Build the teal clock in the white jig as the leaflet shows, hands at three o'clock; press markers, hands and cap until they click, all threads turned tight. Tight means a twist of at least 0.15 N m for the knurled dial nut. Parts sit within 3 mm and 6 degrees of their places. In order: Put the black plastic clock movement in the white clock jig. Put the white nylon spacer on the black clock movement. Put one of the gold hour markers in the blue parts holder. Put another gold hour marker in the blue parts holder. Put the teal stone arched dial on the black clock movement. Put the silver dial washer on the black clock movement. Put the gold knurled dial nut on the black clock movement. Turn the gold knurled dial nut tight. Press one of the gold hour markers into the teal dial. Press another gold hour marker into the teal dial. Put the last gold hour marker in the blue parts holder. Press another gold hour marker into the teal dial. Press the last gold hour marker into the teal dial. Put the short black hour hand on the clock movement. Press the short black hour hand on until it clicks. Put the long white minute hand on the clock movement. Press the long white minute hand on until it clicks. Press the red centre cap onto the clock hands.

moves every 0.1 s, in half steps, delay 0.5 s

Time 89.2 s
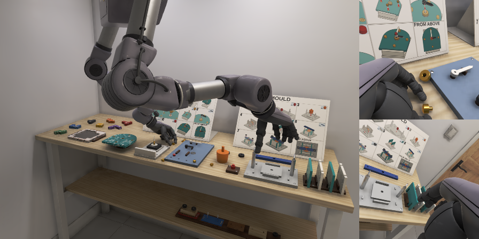C517 R571575433511599508580486558096t515488623i526605624m505606625r484606622l460602603e472525383 L494627562546577455442488420010t516472625i522437626m505456574r489460566l473462559e410529534

Lt499492498i500505498
Lt499487496i499508496m500500497r500500497l500500498
Li499509496
Lt499486496i499510497m500500497r500500497l500500497
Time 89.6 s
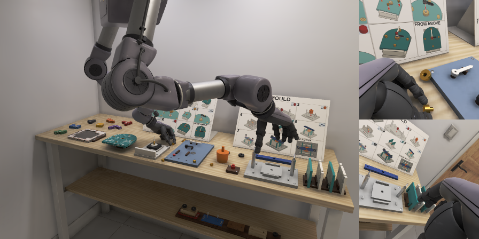C517 R571575433511599508580486558096t515488623i526605624m505606625r484606622l460602603e472525383 L493627562546577455442488420005t517469626i521443626m505456574r489460566l473462559e409529534

Li499510497m500500497r500500497
Lm500500497l500500498
Lm500500497r500500497l500500498
L501502498
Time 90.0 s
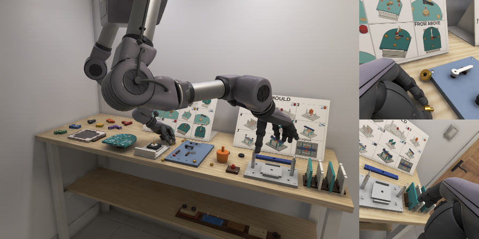C517 R571575433511599508580486558096t515488623i526605624m505606625r484606622l460602603e472525383 L493627562546577455442487420003t517469626i521445626m505456573r489460564l473462558e409529534

L501496498m500500497r500499497l500499498
L501488498
L500474500t501488497i499509497m500500497r500499498l500499498
L500462500t503492498i499506498m500499498r500499499
